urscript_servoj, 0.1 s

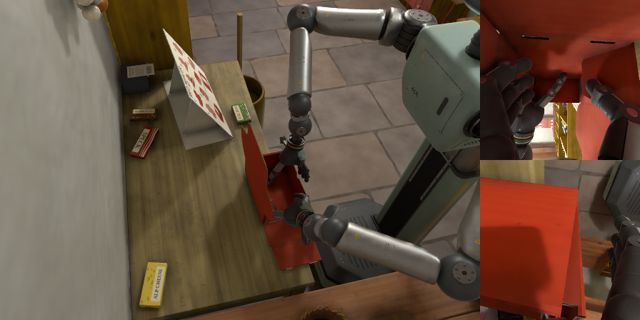R joints 92 28 -121 108 -46 -13 -26, 487 -71 840, 16 21 -96, -97 -16 -19, 126, tips 0 -78 144, 23 74 146, 0 74 146, -23 74 147. L joints 63 48 -83 96 -42 13 -44, 539 66 893, 8 -74 -67, 100 7 5, 68, tips 0 43 144, 23 -43 146, 0 -43 146, -23 -43 146. Torso joints 769. Base. Camera 837 644 1961, -14 -59 -79, -97 23 1
servoj([1.6108, 0.4935, -2.1202, 1.8859, -0.7997, -0.2244, -0.4462]) # right
rq_move(0) # right
set_thumb([0.000, -0.078, 0.144]) # right
set_index([0.023, 0.074, 0.146]) # right
set_middle([0.000, 0.074, 0.146]) # right
set_ring([-0.023, 0.074, 0.147]) # right
servoj([1.1035, 0.8327, -1.4492, 1.6751, -0.7334, 0.2205, -0.7716]) # left
rq_move(116) # left
set_thumb([0.000, 0.043, 0.144]) # left
set_index([0.023, -0.043, 0.146]) # left
set_middle([0.000, -0.043, 0.146]) # left
set_ring([-0.023, -0.043, 0.146]) # left
set_torso([0.769])
set_base([0.000, 0.000, 0.0000])

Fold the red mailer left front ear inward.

servoj([1.5909, 0.4546, -2.1243, 1.8042, -0.8259, -0.1202, -0.4642]) # right
rq_move(13) # right
set_thumb([0.000, -0.058, 0.151]) # right
set_index([0.023, 0.074, 0.147]) # right
servoj([1.0632, 0.8184, -1.4370, 1.7216, -0.6538, 0.0876, -0.7482]) # left
rq_move(114) # left
set_thumb([0.000, 0.044, 0.144]) # left
set_index([0.023, -0.044, 0.146]) # left
set_torso([0.768])
set_base([0.000, 0.000, 0.0001])
